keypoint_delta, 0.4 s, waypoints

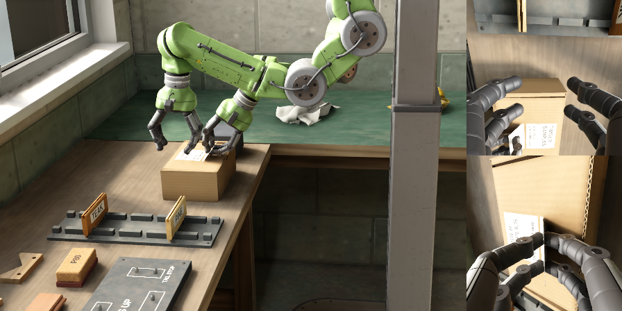R -84 640 1787, -56 82 13, 80 58 -17, 0, tips 18 -6 145, 18 5 145, -18 5 146, -18 -6 145. L -167 578 1650, -10 99 2, -98 -10 19, 50, tips 18 33 146, 18 -33 147, -18 -33 147, -18 32 146. Base. Camera 745, -2 35 94, 100 5 0

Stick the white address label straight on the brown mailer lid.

R492495502513510498514507497t500499500i500499500m500499500r500501500 L501500500504500500495499501t500500500i500500500m500500500r500500500 B500499500
